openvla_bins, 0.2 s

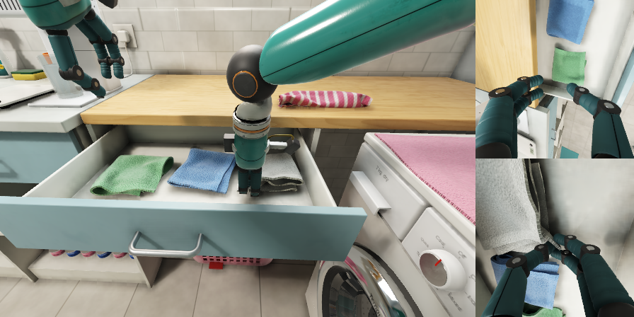R 24 60 432, 1 73 68, -5 68 -73, 0, tips 0 -7 146, 12 6 148, -12 -1 145. L -229 -137 347, 2 59 81, -4 81 -58, 36, tips 0 27 146, 12 -26 146, -12 -26 146. Base. Head 0 33. Camera 1063, 0 -84 -54

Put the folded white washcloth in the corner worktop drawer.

126 130 127 141 128 128 0 128 128 128 128 128 128 128 128 128 128 128 128 128 128 128 74 128 128 128 128 128 128 128 128 128 128 128 128 128 128
